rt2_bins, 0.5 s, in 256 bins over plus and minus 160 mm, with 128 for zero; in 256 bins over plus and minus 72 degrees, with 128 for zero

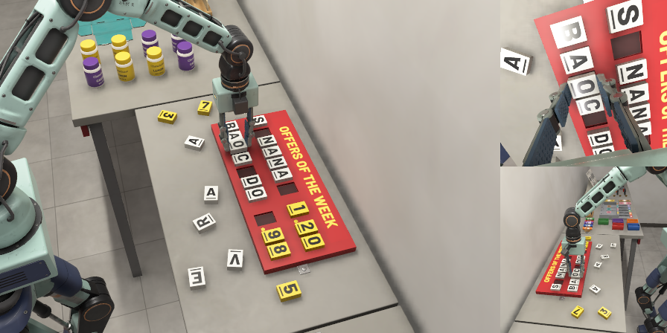R 576 134 52, 1 0 -100, 99 -13 1, 43. Base. Camera 208 -770 1007, 28 62 -73, 91 -41 0

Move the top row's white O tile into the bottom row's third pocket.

0 128 128 121 128 128 128 192 128 128 128
